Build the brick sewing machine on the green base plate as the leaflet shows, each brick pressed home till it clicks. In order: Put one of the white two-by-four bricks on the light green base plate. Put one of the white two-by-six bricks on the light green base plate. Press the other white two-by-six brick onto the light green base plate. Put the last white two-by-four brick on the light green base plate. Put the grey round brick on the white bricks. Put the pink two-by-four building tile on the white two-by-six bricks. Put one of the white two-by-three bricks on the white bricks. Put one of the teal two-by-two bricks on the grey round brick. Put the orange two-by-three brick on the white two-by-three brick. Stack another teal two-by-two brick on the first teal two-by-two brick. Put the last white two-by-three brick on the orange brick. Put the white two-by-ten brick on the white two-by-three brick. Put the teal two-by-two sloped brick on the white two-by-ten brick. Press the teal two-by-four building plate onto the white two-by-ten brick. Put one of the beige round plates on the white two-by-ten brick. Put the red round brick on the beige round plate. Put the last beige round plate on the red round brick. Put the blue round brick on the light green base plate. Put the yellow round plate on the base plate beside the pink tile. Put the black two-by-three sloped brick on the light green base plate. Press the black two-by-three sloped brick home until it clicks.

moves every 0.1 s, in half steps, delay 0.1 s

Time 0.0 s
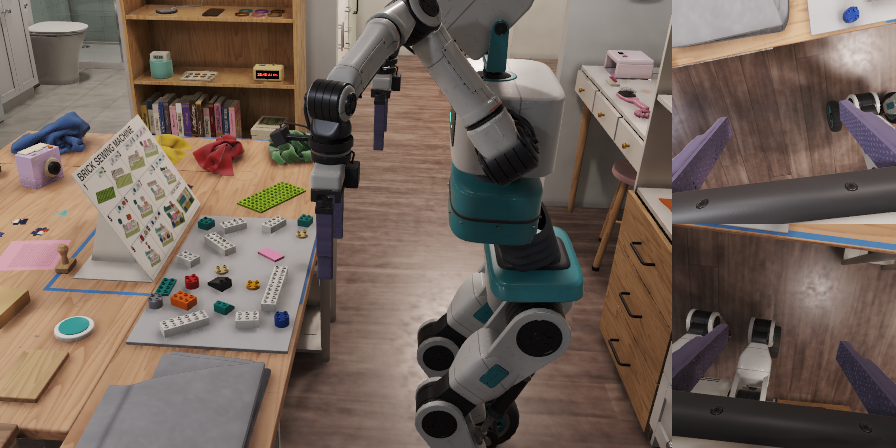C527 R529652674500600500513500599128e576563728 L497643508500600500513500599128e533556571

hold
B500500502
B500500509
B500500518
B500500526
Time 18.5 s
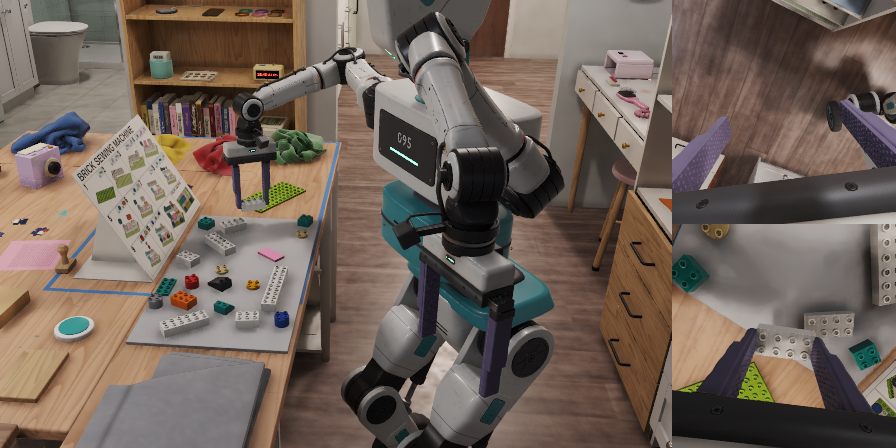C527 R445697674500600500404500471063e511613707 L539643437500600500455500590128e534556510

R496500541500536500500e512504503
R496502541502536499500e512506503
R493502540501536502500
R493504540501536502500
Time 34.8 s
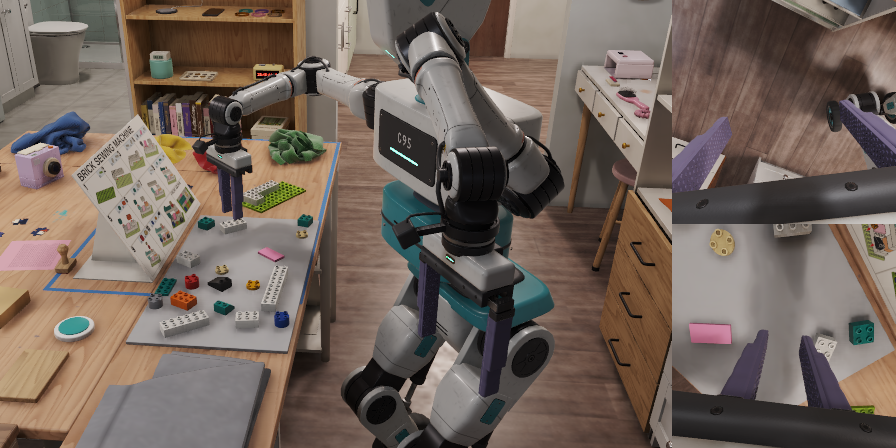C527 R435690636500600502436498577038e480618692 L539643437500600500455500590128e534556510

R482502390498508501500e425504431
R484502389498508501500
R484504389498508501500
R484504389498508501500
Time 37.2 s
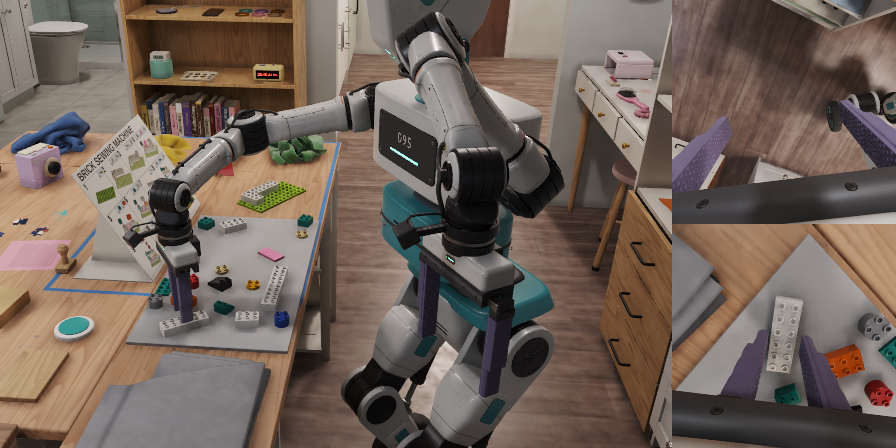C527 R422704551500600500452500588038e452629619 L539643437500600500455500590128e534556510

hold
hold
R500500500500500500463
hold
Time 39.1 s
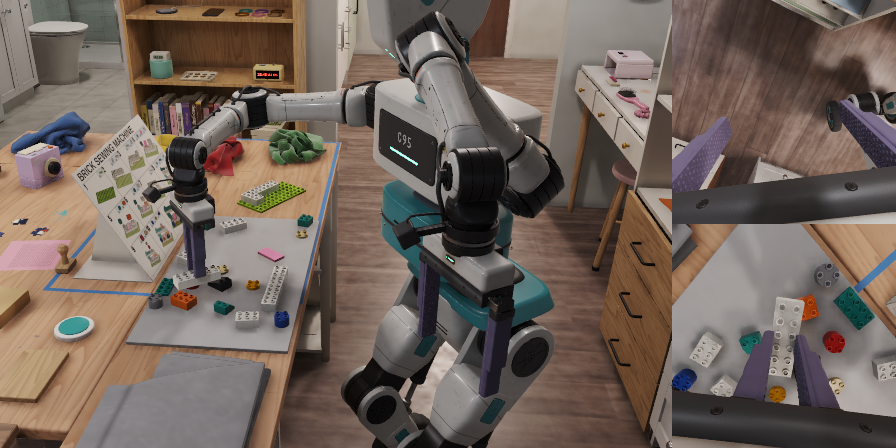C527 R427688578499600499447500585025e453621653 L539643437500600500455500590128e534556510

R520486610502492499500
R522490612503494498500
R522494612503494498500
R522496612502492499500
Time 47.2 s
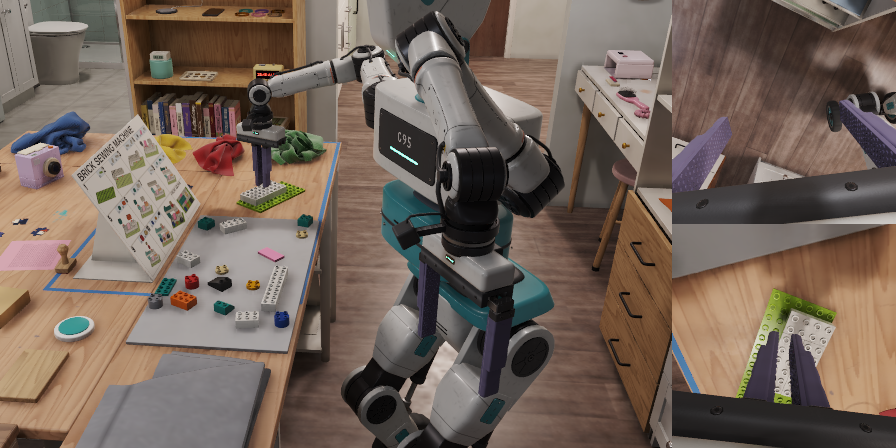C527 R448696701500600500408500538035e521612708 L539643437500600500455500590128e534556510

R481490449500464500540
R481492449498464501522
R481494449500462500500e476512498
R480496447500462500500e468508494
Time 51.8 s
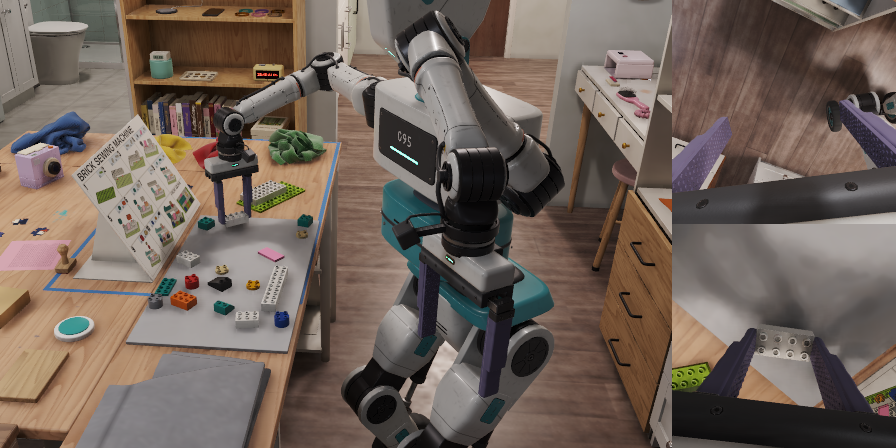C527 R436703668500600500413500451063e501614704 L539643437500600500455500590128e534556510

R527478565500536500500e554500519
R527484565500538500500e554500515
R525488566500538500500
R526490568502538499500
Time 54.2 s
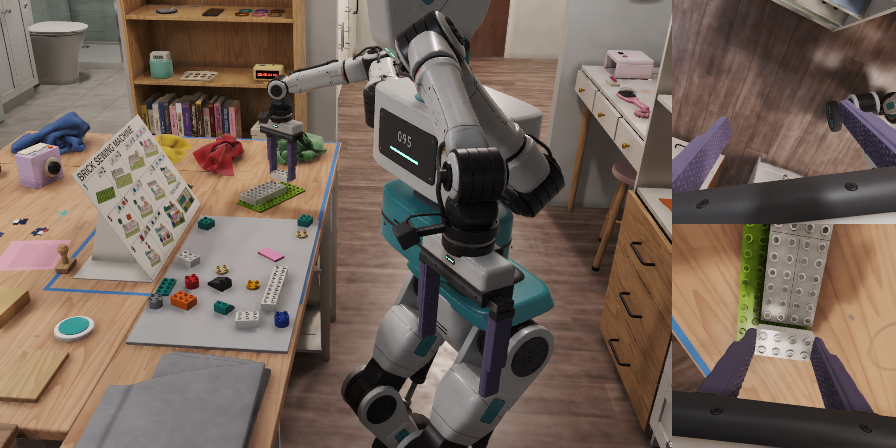C527 R462702731500600500422500563063e530613708 L539643437500600500455500590128e534556510

R500520500
R499520498
R499518498
R499512498
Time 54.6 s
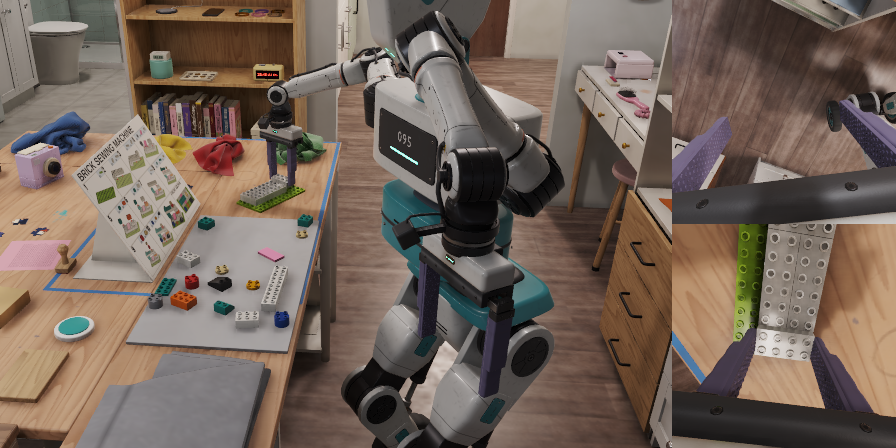C527 R461706731500600500422500563063e529613708 L539643437500600500455500590128e534556510

R500510500
R500510500
R500512500
R500516500
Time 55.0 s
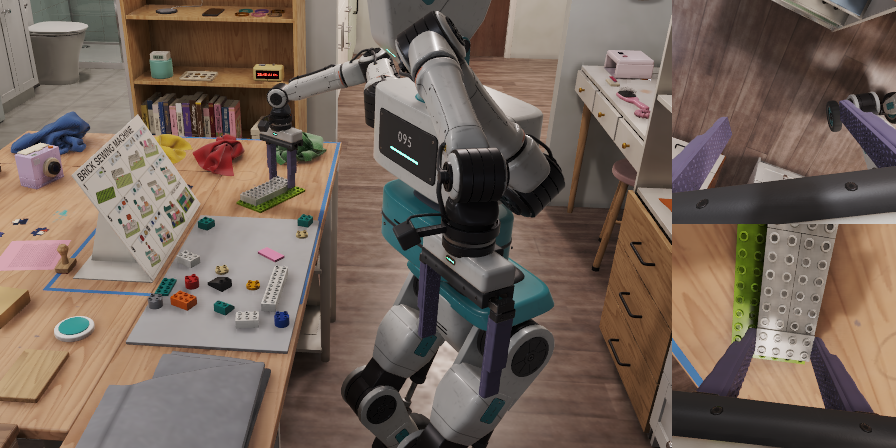C527 R461708731500600500422500563063e528614708 L539643437500600500455500590128e534556510

R500520500
R500526500
R500528500
R500530500
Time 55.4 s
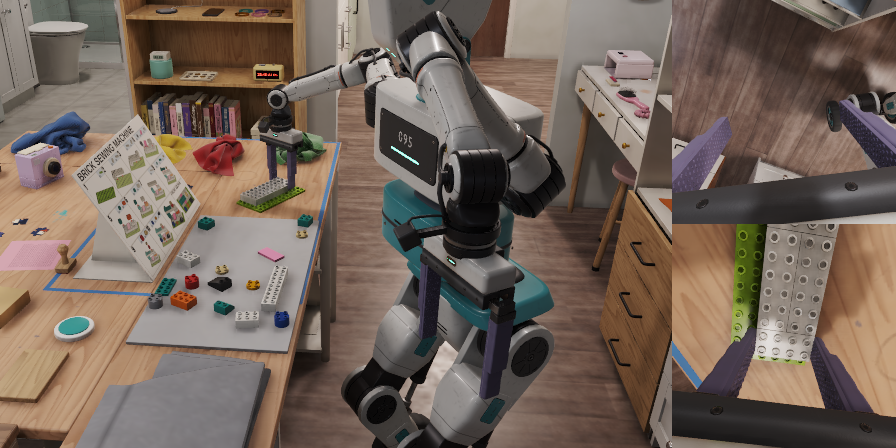C527 R461709731500600500422500563063e527614708 L539644437500600500455500590128e534556510

R500534500
hold
hold
R497508502
hold
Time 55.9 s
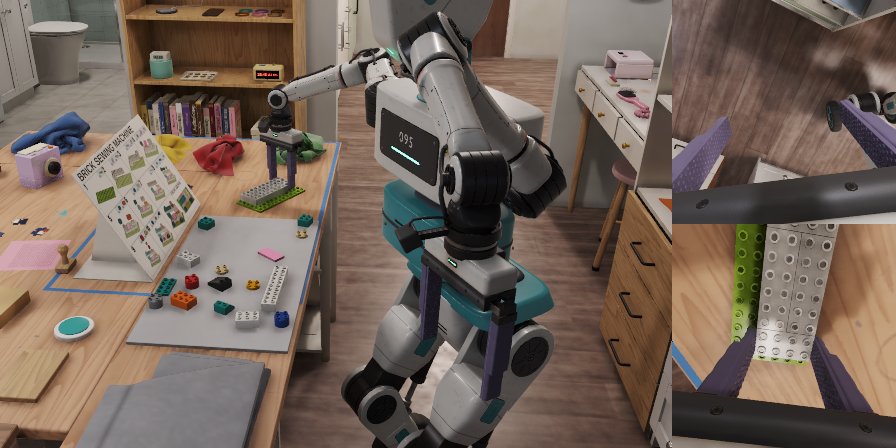C527 R461709731500600500422500563063e527614708 L539644437500600500455500590128e534556510

hold
hold
hold
R501504502
hold
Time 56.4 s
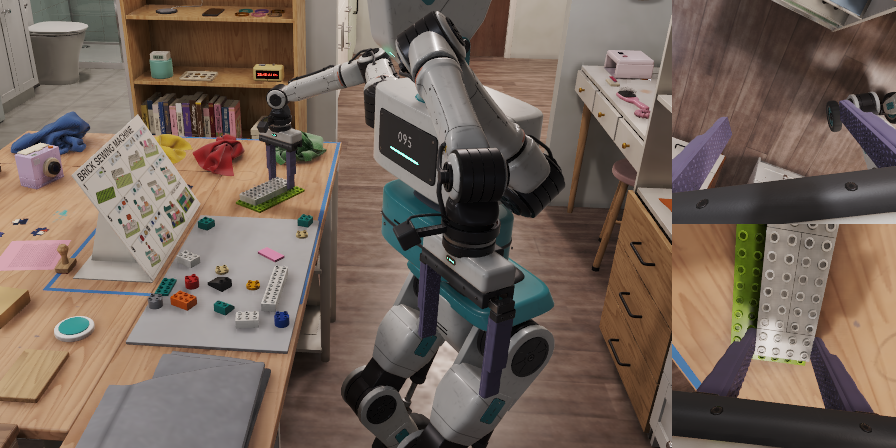C527 R461709731500600500422500563063e527614708 L539643437500600500455500590128e534556510

R501502502
hold
R501502502499500498510
R501500502499500498509
R500502500500500500500
hold
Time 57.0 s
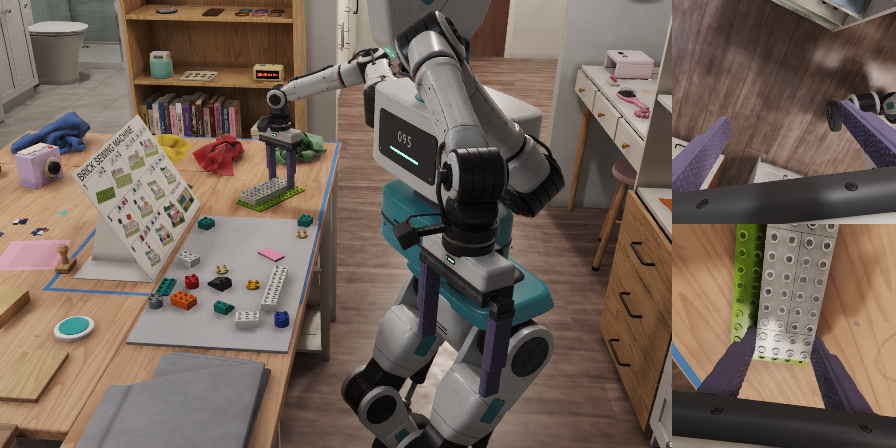C527 R461708731500600500422500563065e527614708 L539643437500600500455500590128e534556510

hold
hold
R500496500
R500484497
R497470490
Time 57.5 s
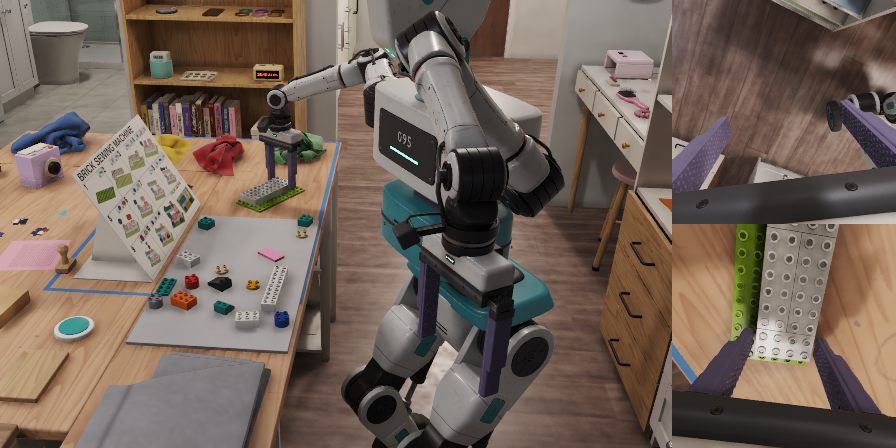C527 R461708731500600500422500563072e528614708 L539643437500600500455500590128e534556510

R488452464500504500500
R477442437500508500472
R471446419500512500500
R466458405499516498500
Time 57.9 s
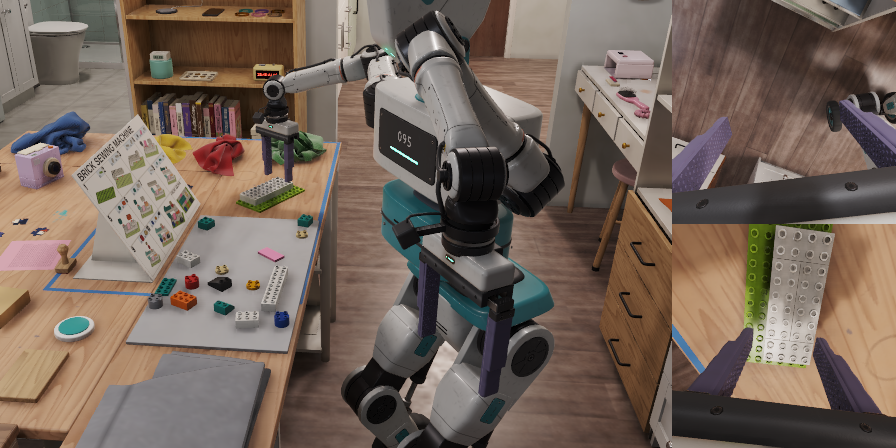C527 R458699724500600500424500565072e529611708 L539643437500600500455500590128e534556510

R463470398499520498500e470502500
R463478395499520498500
R462482396498520501500 L500502500
R463486395497520500500
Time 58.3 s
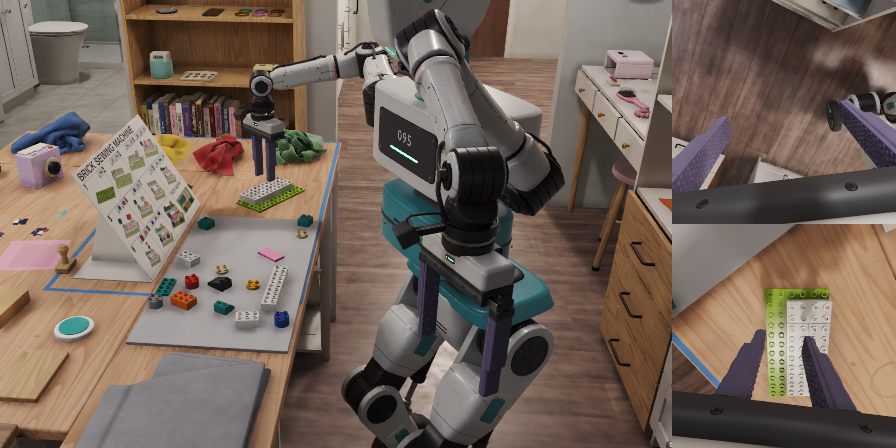C527 R449691699500600500435500576044e522610708 L539643437500600500455500590128e534555510

R462488393497520500500
R462492393499520498500
R462494393500520500500
R462496393500520500500
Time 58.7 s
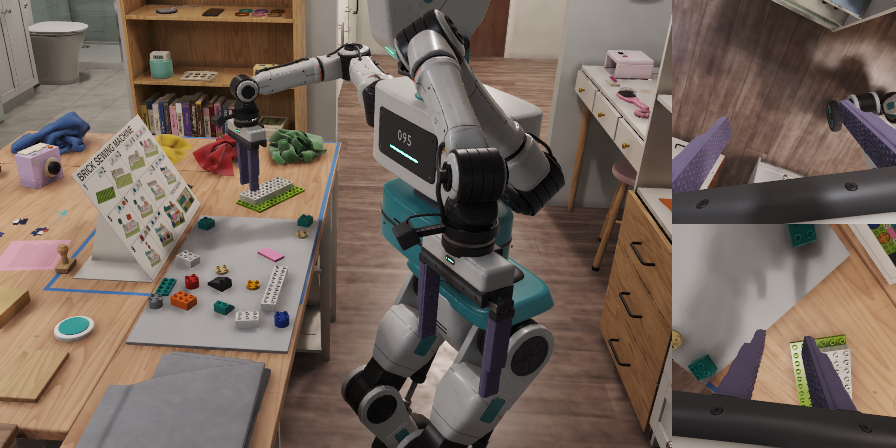C527 R441688676500600500448500585044e507612705 L539643437500600500455500590128e534555510

R462498393498520501500
R463498395497520500500
R462500393499520498500
R462502393500520500500
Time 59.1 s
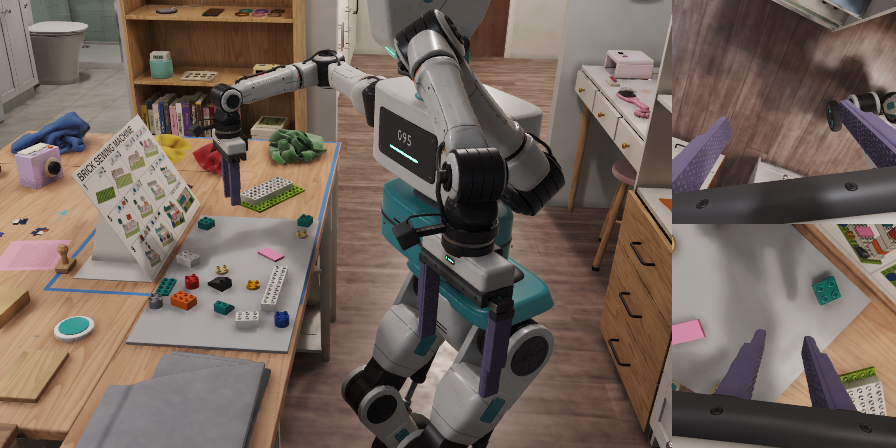C527 R432688653500600500461500592044e489615698 L539643437500600500455500590128e533555510

R462504393498520501500
R463504395498520501500
R463506395500518500500
R460506395500518500500e429508423
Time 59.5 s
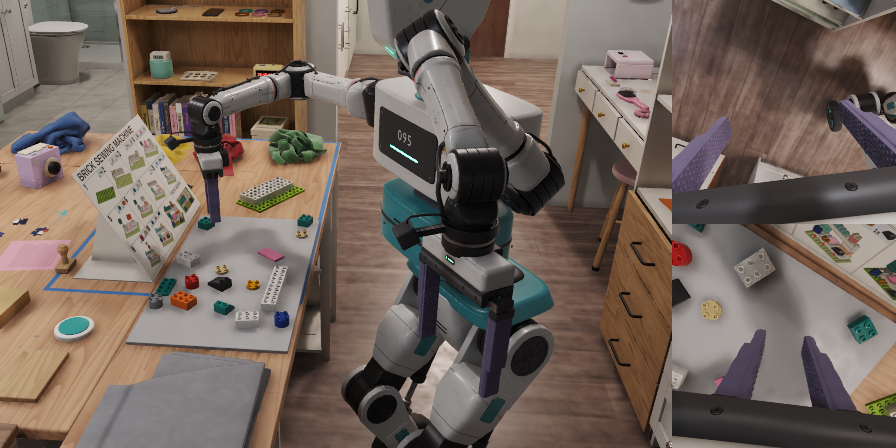C527 R424689630501600500475500597044e471620684 L539643437500600500455500590128e533555510

R462508393498520501500
R462508393500520503500
R462512393500520503500
R462514393498520501500
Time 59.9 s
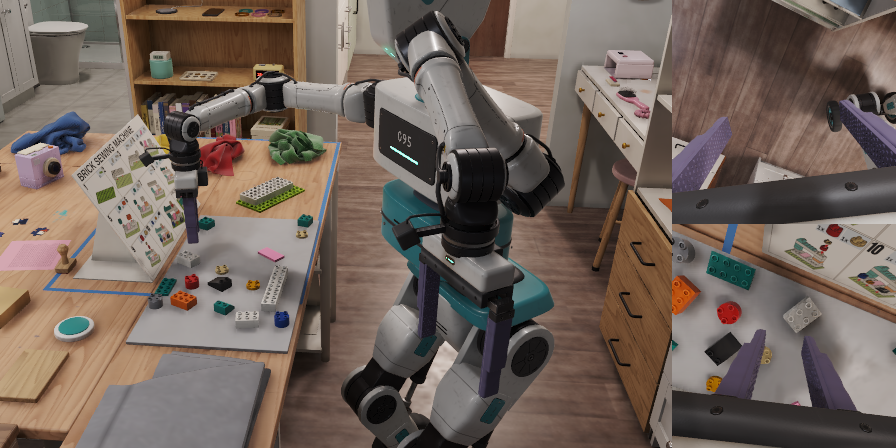C527 R415690607501600500490500600044e458622664 L539643437500600500455500590128e534556510

R463516395498520501500
R463518398498518501500
R464522402498516501500
R467528410500512503500
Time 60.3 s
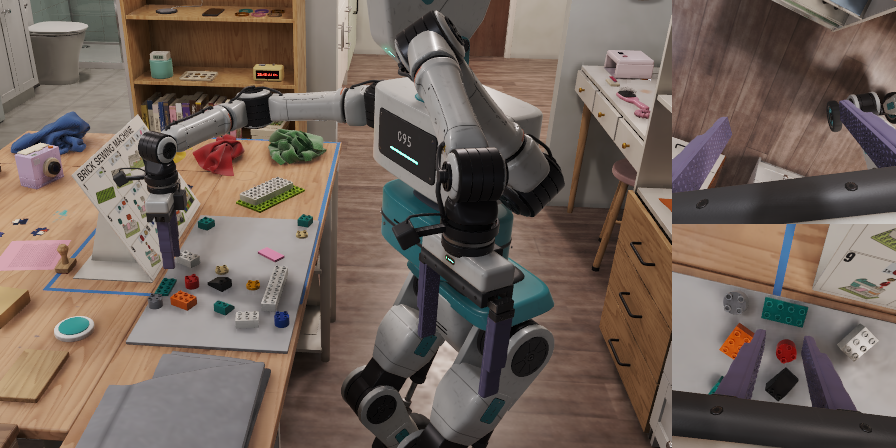C527 R407694584501600500505500600044e451625641 L539643437500600500455500590128e534556510

R476528435500506503500
R485524464
R493514488
hold
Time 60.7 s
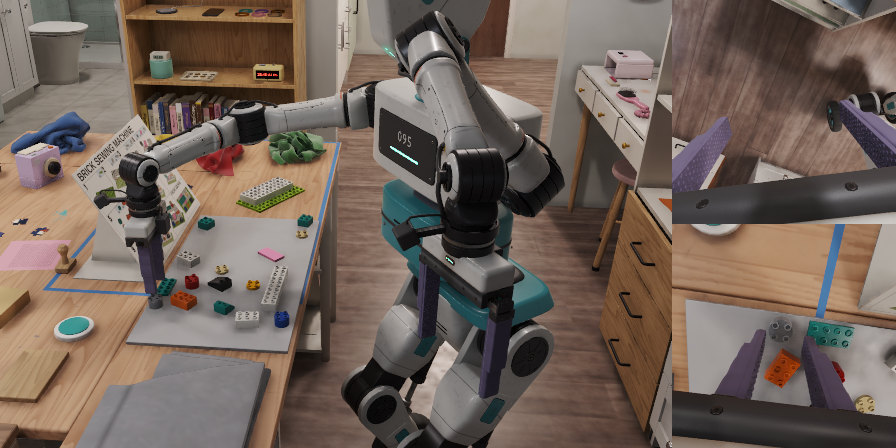C527 R403699572501600500509500600044e451627629 L539644437500600500455500590128e534556510

hold
R497504500
R497510500
R499518498
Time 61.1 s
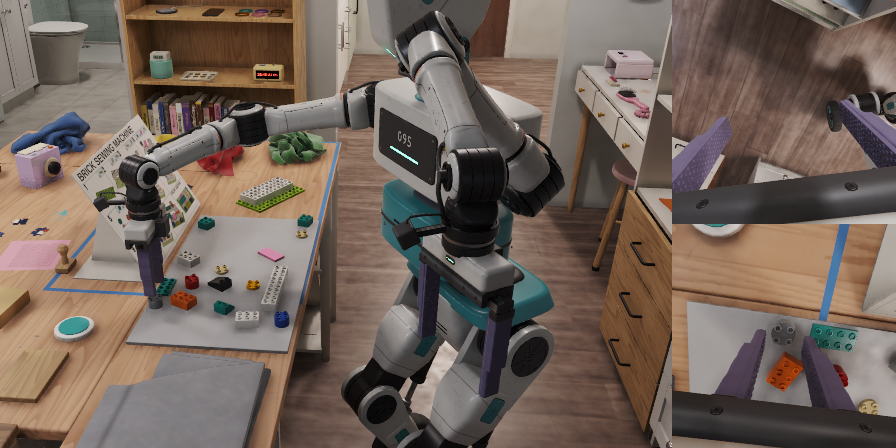C527 R402700572500600500509500600044e451627629 L539643437500600500455500590128e534556510

R499526498
R499530498
R498528501e501508494
R498520501e500502497
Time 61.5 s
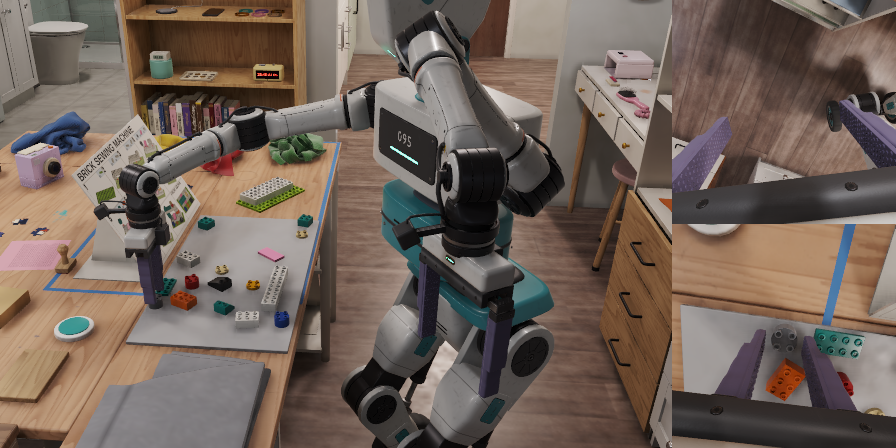C527 R402706571500600500509500600044e451630628 L539643437500600500455500590128e534556510

R500512500
hold
R500502500
R500500500500500500460
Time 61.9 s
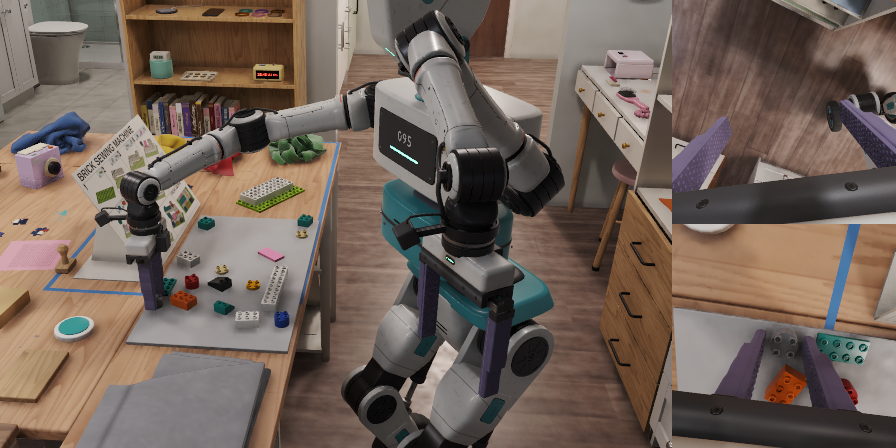C527 R402708571500600500509500600044e451630627 L539643437500600500455500590128e534556510

R500500500500500500460
R500500500500500500460
hold
hold
R500500500500500500490
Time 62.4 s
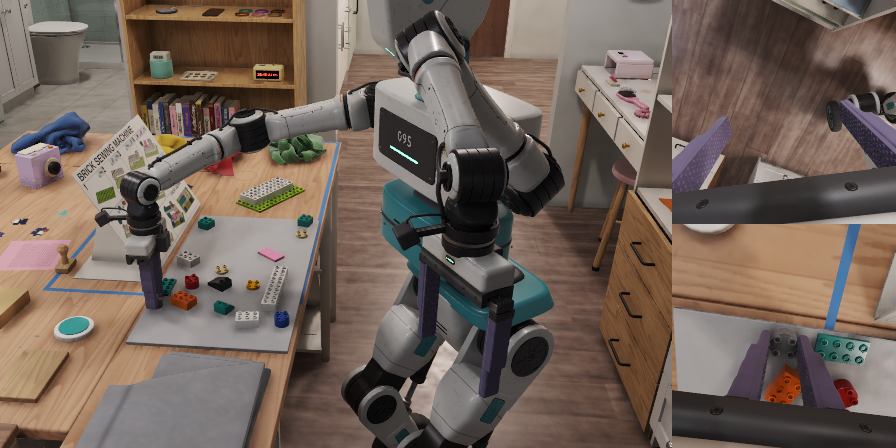C527 R402708571500600500509500600031e451630627 L539643437500600500455500590128e534556510

R500500500500500500490
R500500500500500500490
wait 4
R502488506
R506474518
R512464546500502500500
R520464573500506500500
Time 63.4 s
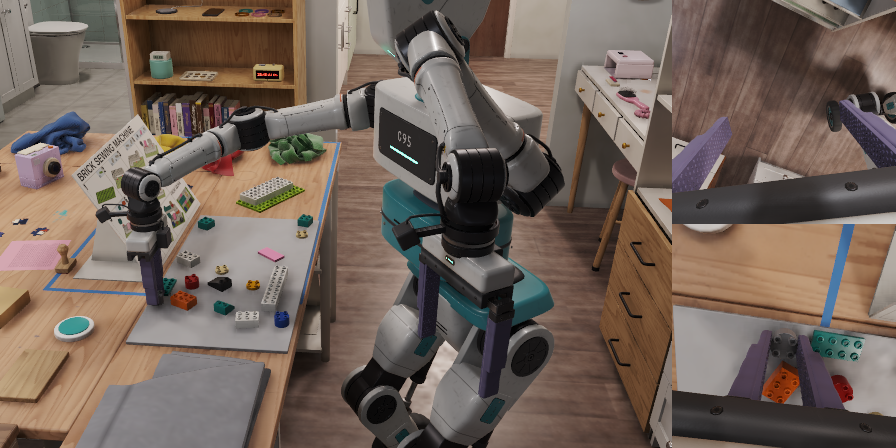C527 R403704574500600500509500600030e451628634 L539644437500600500455500590128e534556510

R524468592500510500500
R528472599500512497500
R528478604500514497500e526480601
R528482604500514497500
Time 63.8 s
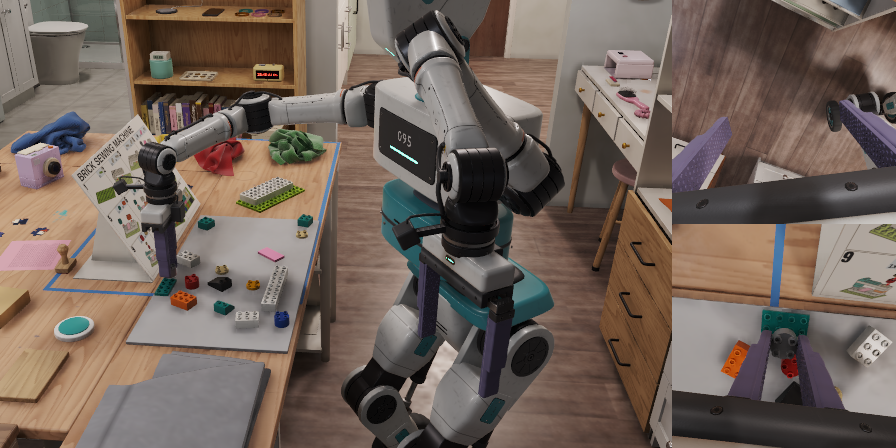C527 R408698594499600499517501599030e455625657 L539643437500600500455500590128e534556510

R528486604500514497500
R528488604500514497500
R530490603502514499500
R530490603502514499500
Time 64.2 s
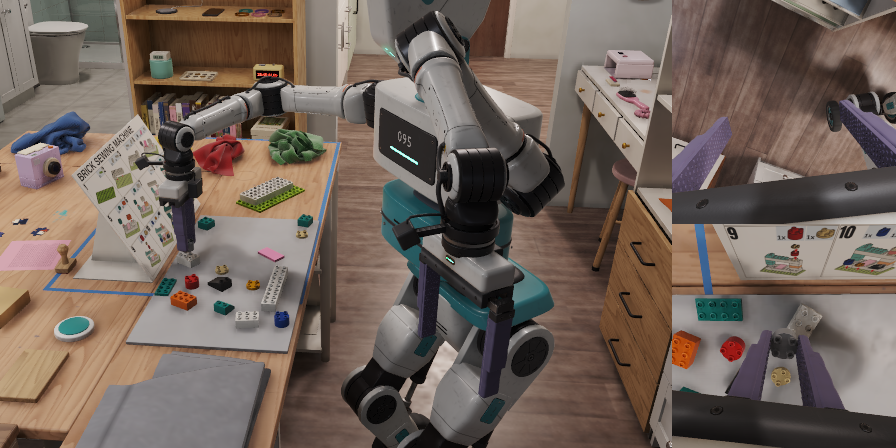C527 R415694617499600499527501596030e465622677 L539643437500600500455500590128e534556510

R528492604502514499500
R527494605500514497500
R528496604500514497500
R528496604500514500500
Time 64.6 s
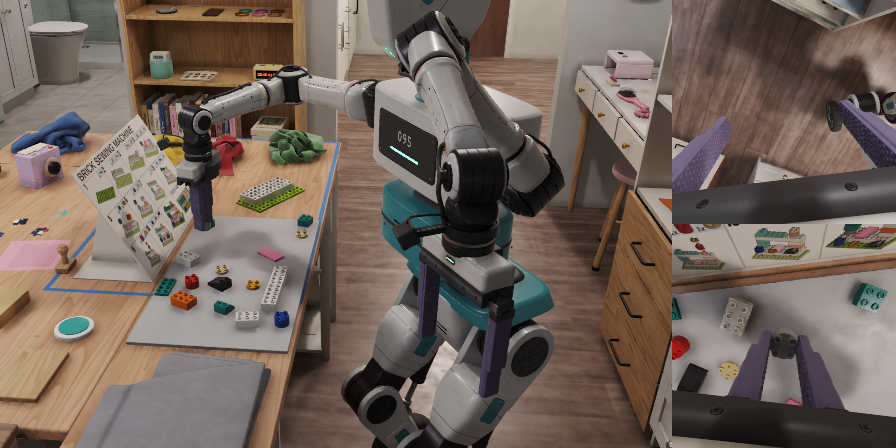C527 R420693637500600500536501593030e475620688 L539643437500600500455500590128e534556510

R528498604500514500500
R528500604502514499500
R528502604502514499500
R528502604500514500500
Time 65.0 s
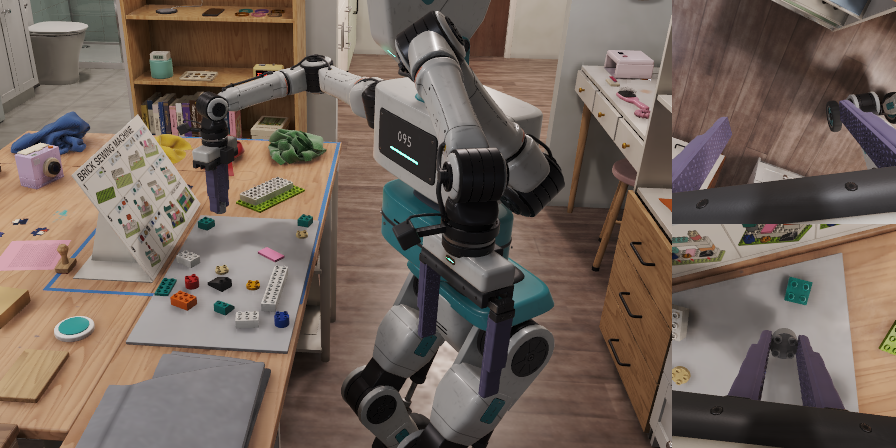C527 R428692662500600500547500588030e494615701 L539643437500600500455500590128e534556510

R528504604500514500500
R528506604502514499500e553490520
R528512604502514499500e553494517
R527516602500514500500
